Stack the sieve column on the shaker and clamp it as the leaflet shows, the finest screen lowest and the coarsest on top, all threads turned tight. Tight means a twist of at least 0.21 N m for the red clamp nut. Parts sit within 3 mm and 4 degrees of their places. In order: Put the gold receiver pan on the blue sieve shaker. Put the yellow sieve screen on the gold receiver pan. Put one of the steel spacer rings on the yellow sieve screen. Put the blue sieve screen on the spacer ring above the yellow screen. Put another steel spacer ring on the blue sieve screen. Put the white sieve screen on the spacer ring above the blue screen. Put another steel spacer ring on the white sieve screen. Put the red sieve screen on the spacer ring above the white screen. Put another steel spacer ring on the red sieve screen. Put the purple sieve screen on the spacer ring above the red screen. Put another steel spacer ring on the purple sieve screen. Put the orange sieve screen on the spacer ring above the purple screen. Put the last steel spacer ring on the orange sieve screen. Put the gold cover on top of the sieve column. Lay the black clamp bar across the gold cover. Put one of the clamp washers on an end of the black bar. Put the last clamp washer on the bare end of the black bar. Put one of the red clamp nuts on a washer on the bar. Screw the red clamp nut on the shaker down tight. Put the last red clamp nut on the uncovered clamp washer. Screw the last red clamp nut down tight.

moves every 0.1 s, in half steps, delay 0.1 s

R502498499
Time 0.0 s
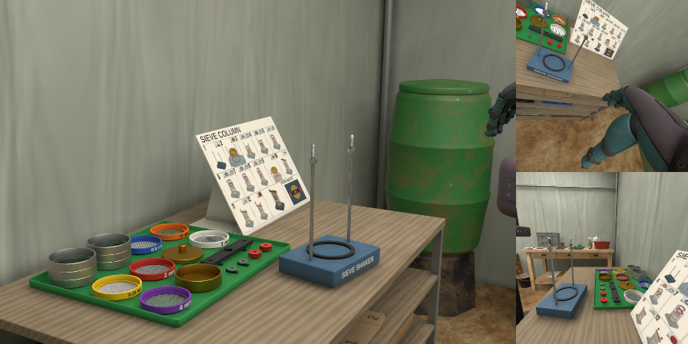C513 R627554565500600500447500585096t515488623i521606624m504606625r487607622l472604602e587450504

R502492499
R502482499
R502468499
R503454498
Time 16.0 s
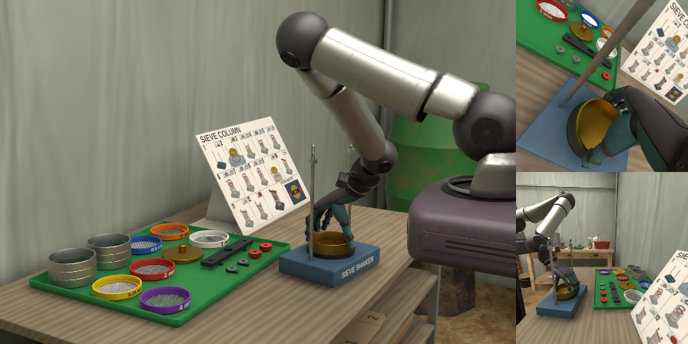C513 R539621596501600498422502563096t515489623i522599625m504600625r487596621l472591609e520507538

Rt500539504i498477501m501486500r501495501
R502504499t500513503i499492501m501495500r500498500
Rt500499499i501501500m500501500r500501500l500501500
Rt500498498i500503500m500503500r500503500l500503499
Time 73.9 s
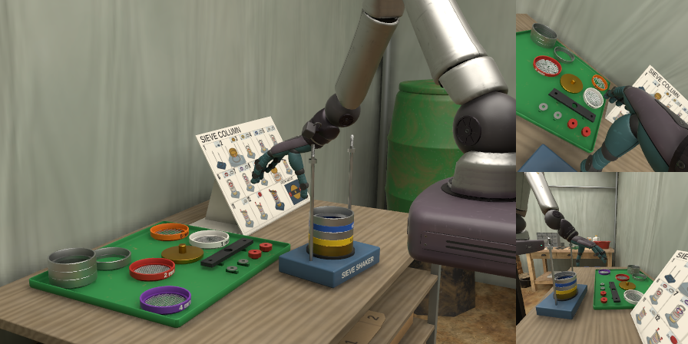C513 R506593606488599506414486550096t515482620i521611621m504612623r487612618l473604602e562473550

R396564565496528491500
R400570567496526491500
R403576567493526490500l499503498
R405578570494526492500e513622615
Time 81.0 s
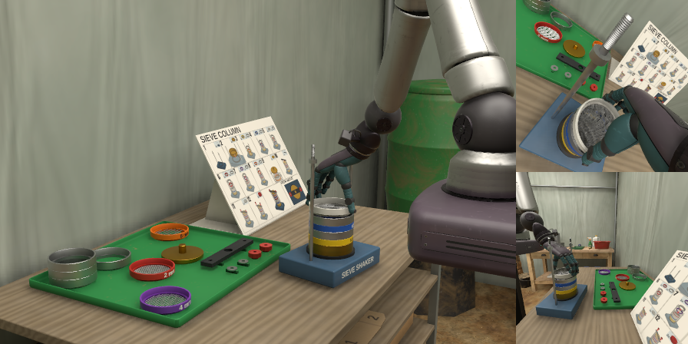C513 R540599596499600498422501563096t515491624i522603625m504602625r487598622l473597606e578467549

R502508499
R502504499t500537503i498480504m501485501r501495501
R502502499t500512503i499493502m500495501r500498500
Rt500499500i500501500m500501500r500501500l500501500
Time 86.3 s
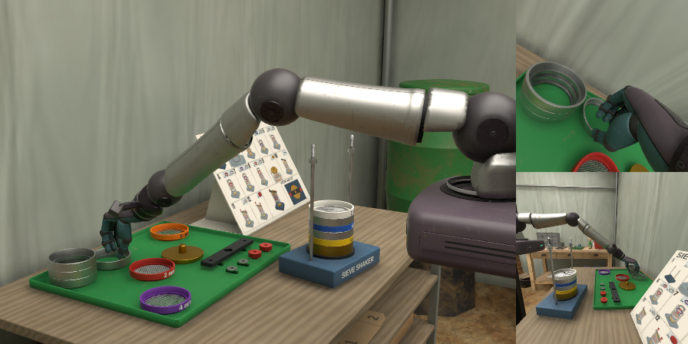C513 R417625589480597516425474561019t515530624i521564625m504564625r488565622l472567609e509531524

hold
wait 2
R503504500
R504512502
R504526502
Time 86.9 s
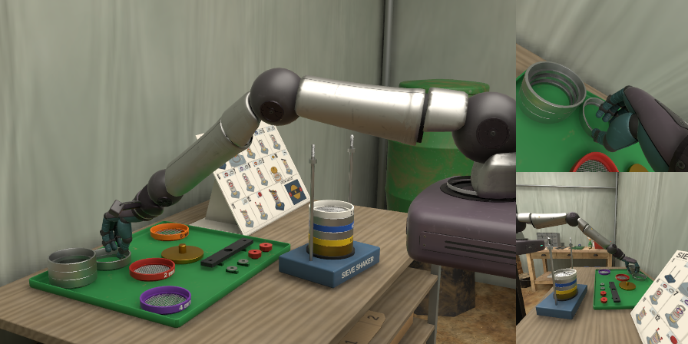C513 R418625589480597516425474561019t515530624i521564625m504564625r488565622l472567609e509531524

R504536502
R504536502
R503528500
hold
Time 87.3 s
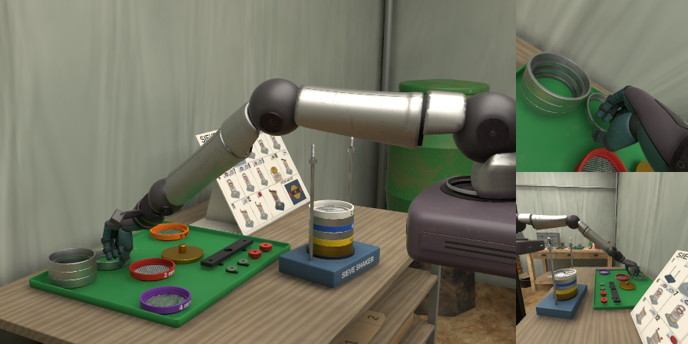C513 R418631590480597516425474561019t515530624i521564625m504564625r488565622l472567609e509536525

R503506500
hold
R503500500t500504500i500495500m500495500r500495500l500495500
hold
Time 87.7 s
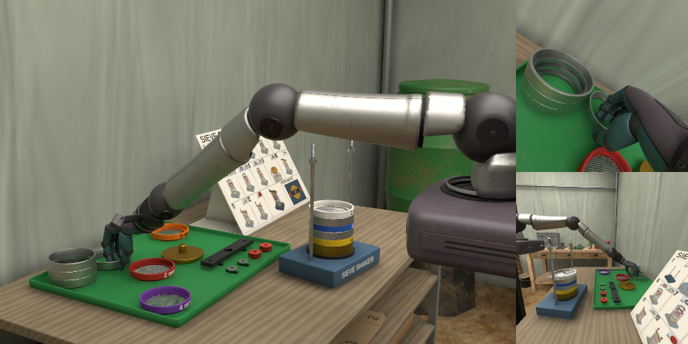C513 R418632590480597516425474561019t515530624i521564625m504564625r488565622l472567609e509537524

Rt500504500i500495500m500494500r500495500l500495500
Rt500504500i500495500m500494500r500495500l500495500
Ri500495500m500494500r500495500l500495500
Rt500504500i500495500m500494500r500495500l500495500
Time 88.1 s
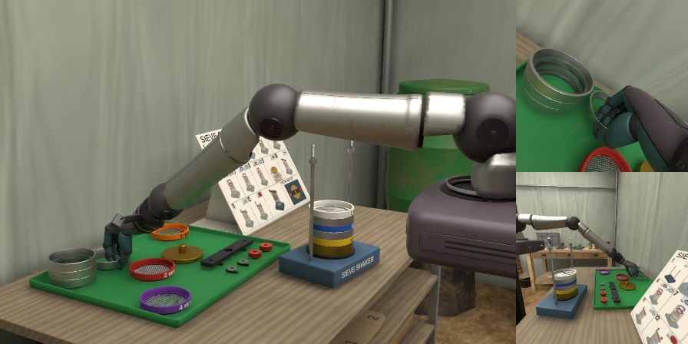C513 R418632590480597516425474561006t515535624i521557626m504555626r488557622l472559609e509537524

Rt500501500i500499500m500499500r500493500l500493500
Rt501505499i500497499m500500499
Rt501509497i500495498m500500499r500498499
Rt501512496i500494497m500498499r500498499
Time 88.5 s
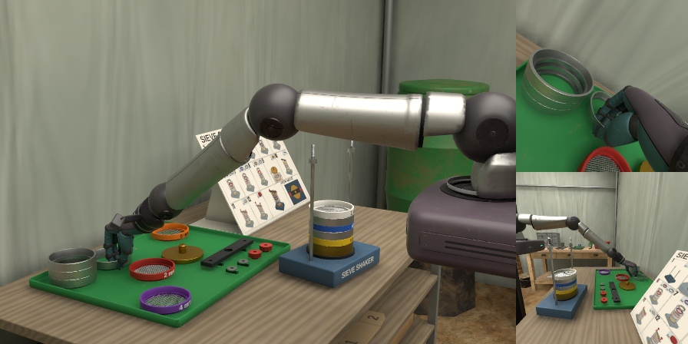C513 R418632590480597516425474561004t515536624i521556626m504553625r488552622l472552609e509537524

Rt500511496
R503490500t500511496i499492497m500497499r500498499l500498500
R503480500t500510497r500497499
R503462500t500509498m500499500
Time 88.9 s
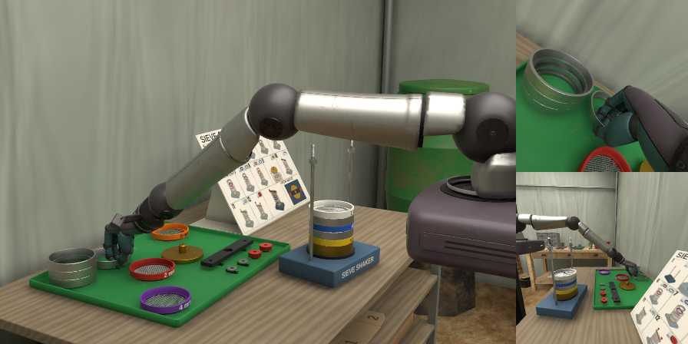C513 R418632590480597516425474561001t516537624i521556625m504552625r487553622l472551609e509537524

R503448500t499507498i500494498
R503448500
R503458500t500509497i500494498
R503474500t500510496i499493498
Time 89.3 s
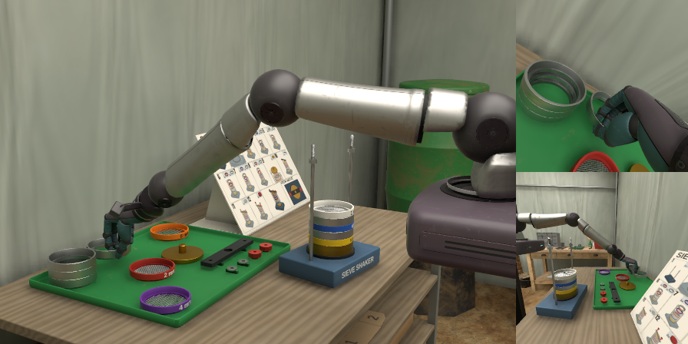C513 R418625590480597516425474561002t515536624i521555625m504552625r487553622l472550609e509531525

Rt500511496m500499499r501497499
Ri499492497
Ri500492497
hold
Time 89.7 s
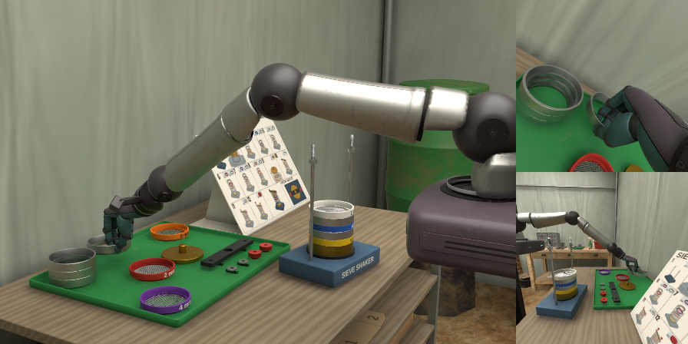C513 R418622590480597516425474561001t515537624i520555626m504552624r488553623l472550609e510528525

hold
R512490503
R526478505
R551460512500498500500
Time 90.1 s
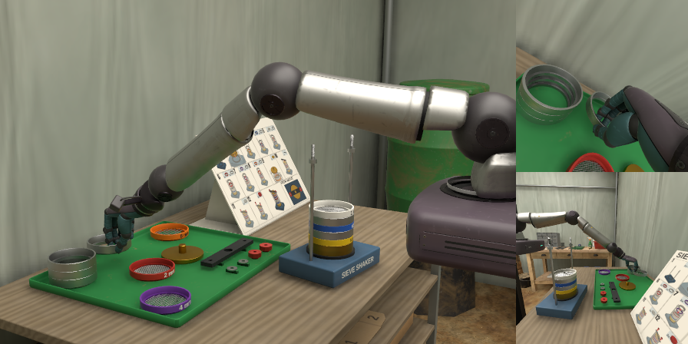C513 R419622590480597516425474561001t515537624i521555626m504552624r488553623l472550609e510527525

R575444517
R597434523500494500500t499511497r500496498
R612428526500492500500e541390512
R619426526500490500500e550390520
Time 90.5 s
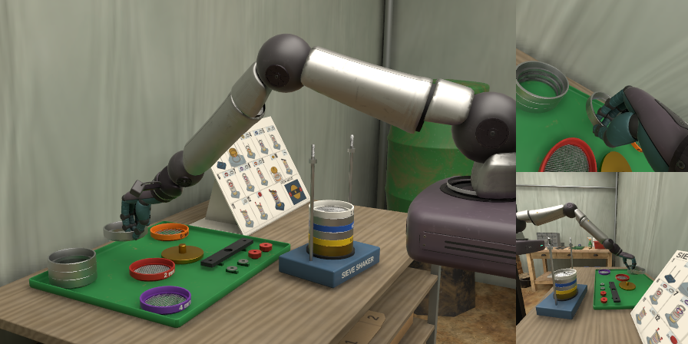C513 R432612593479596516424474559002t515537624i521555626m504551624r487552622l472550609e514512525

R624426525500490500500e558392524
R626428521500488500500
R628428522500488500500
R628430522500488500500
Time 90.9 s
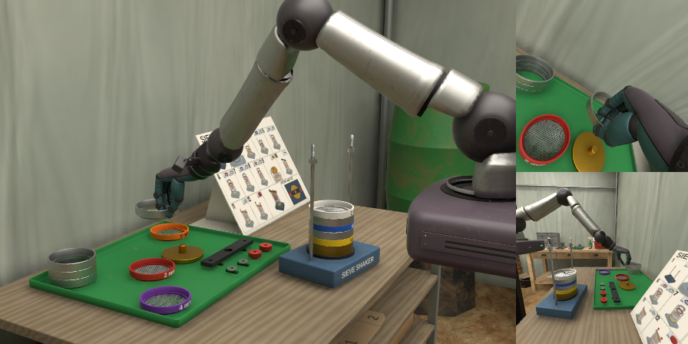C513 R451601597478596516421473554002t515537624i521555626m504551624r487552622l472550609e524495529

R629434519500488500500
R632438516501488502500
R634440512501488502500t498511496
R636444508500488500500e581434515
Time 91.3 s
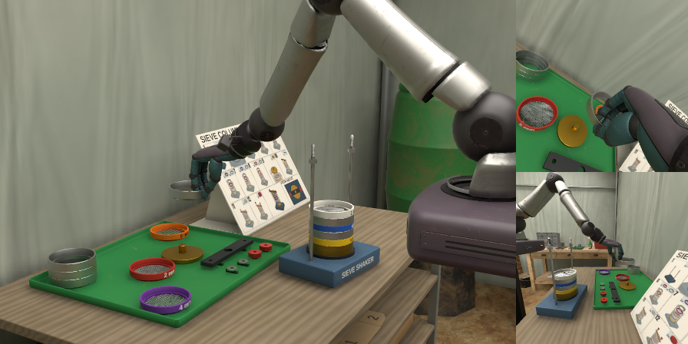C513 R472591600476596515417472549002t515537624i521555626m504551624r487552622l472550609e537481533

R636448506500488500500e580440510
R640456503500488500500
R642462499500488500500
R644470495500488500500
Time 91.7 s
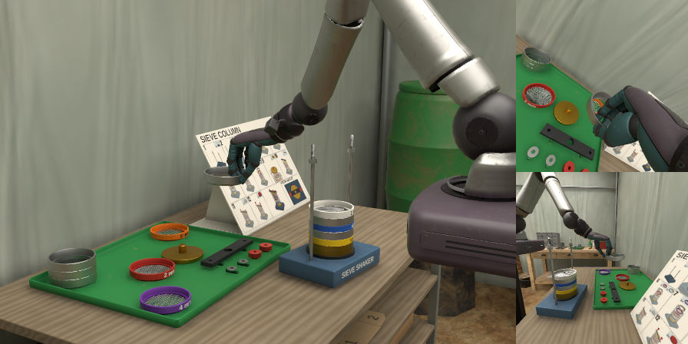C513 R490584601475596514415472544002t515537624i521555626m504551624r487552622l472550609e547474534

R643478491500488500500
R644488485500488500500
R644498480501488502500
R642512474501488502500
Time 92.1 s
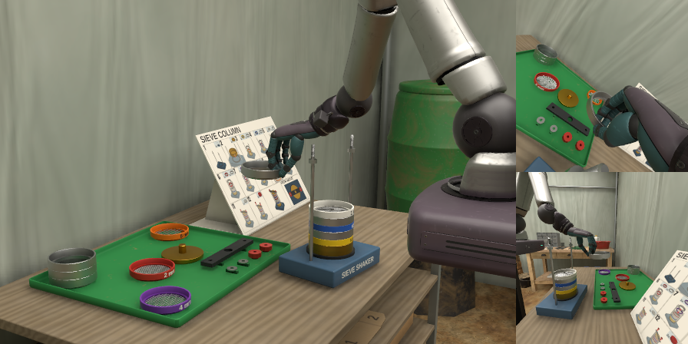C513 R516581599474596513412471537002t515537624i521555626m504551624r487552622l472550609e560467536

R639522469501488502500
R631536465500490500500
R624544462500492500500
R607548463t498511496r501496498
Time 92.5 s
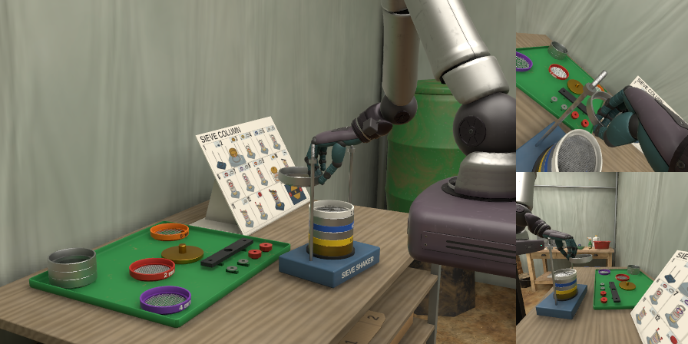C513 R535584595473596512410471532002t515537624i521555626m504551624r487552622l472550609e564467540

R588546467500496500500
R562538476
R541528482t497509497i500494498m500500501e496524535
R523516490r501497499e494516519
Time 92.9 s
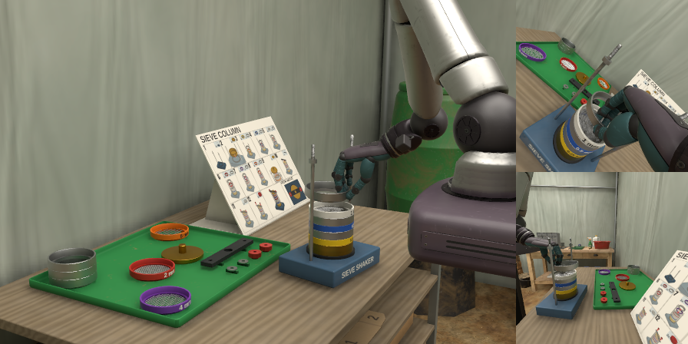C513 R549592590473596512409471531002t515536624i521555626m504551625r487552622l472550609e566472550

Rm500499500
R505502496
hold
hold
hold
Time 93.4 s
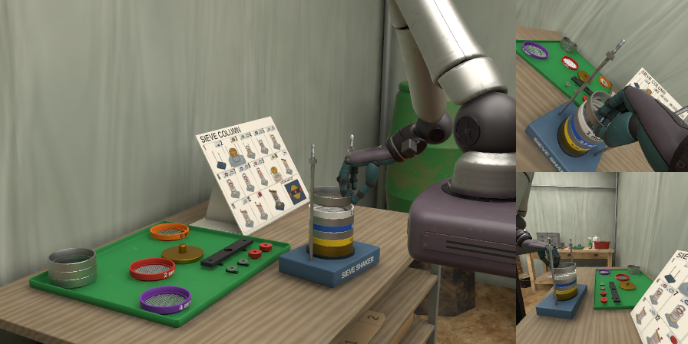C513 R550593589473596511409471531002t514536624i521555626m504551625r488553622l472550609e565473551

hold
hold
R502500499
R500500497
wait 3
R502504499496500498500
R503510500495500496500
R503514500495500496500
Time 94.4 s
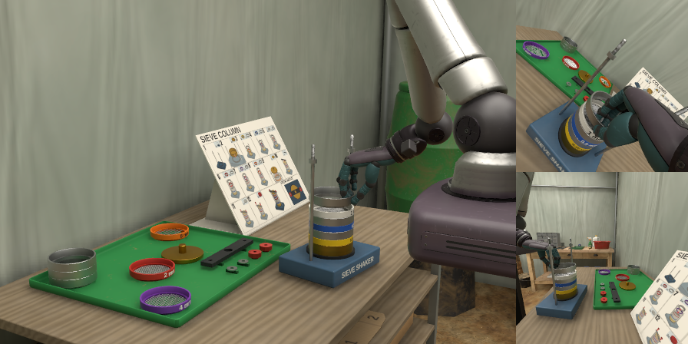C513 R550594589474596510409472531002t514536624i521555626m504551625r488553622l472550609e565473551

R500514500t499510497r500496498
R500514500
R502512499
R502508499
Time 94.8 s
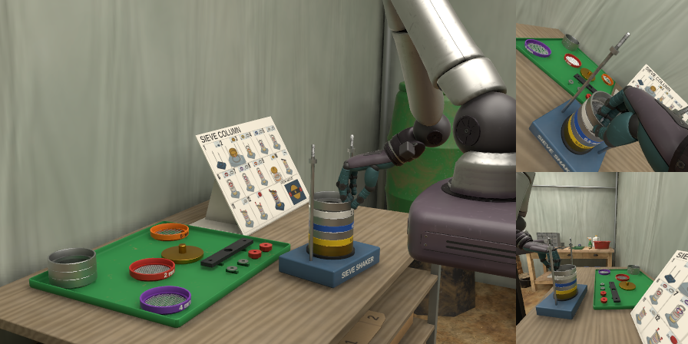C513 R550597589475596509409474531002t515536624i521555626m504551625r487552622l472550609e564475553

R502504499
hold
Rt499511496i499492497
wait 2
Rt499505499i500496499r500498499
Rt500500501i501500500r500500501
Rt500498500i500502500m500502500r500502500l500502500
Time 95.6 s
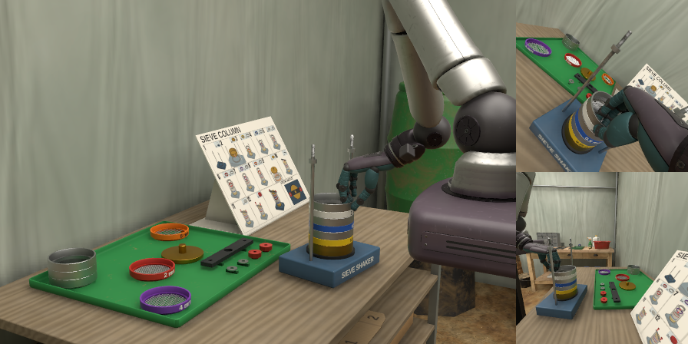C513 R550597589475596509409473531002t515536624i521555626m504551625r487552622l472550609e564475554

R502502499t500496500i500504500m500505500r500504500l500505500
Rt500493499i500507499m500511500r499514501l500512500
Rr500509499l500513500
Rt500499500l500508500
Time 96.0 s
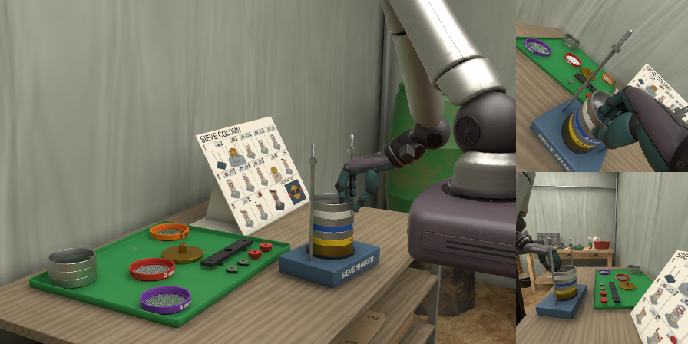C513 R550597589475596509409473531011t515532624i521560626m504557625r487559623l472556609e564475554

Ri500501500r501500499l500505500
hold
hold
R502486499
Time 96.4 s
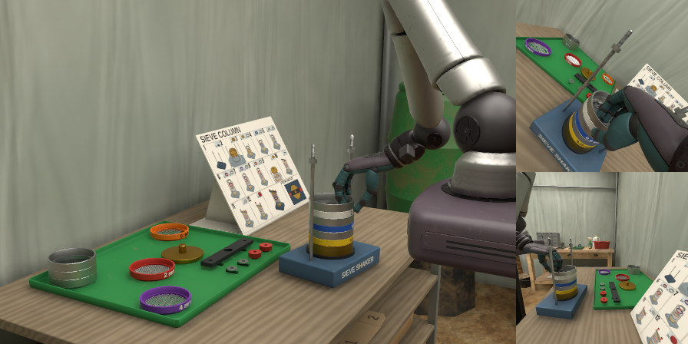C513 R550597589475596509409473531017t515531624i521563625m504562625r487564622l472565609e564475554

R500470500
R493448500
R481434504
R449432515499502498500
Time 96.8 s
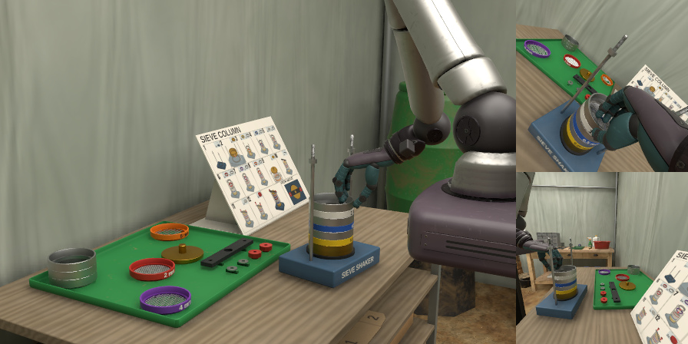C513 R549592589475596509409473531017t515531624i521563625m504562625r488563622l472566609e565470548

R418440527498506497500t500494500i500506500m500507500r500506500l500506500
R386456535498508494500t500482500i500518500m500517500r500518500l501516500
R370470537497512492500t500471500i500528500m500529500r500525500l497526498
R362480536497512492500t500466499i500534499m500535500r500527502l499528494
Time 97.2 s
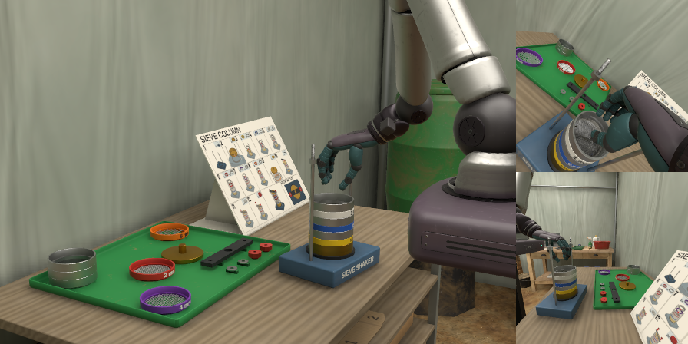C513 R539584593477597508409475534032t515524625i522571625m504570625r487571622l472573610e565466539

R357488529497514492500t500469495i499529495m500530497r500525498l499527489
R354498519498514491500t500480494i500518495m500519496r500519497l502516492
R353510507498514491500t500490496r500515495l501509495
R358526494497514492500i500503499
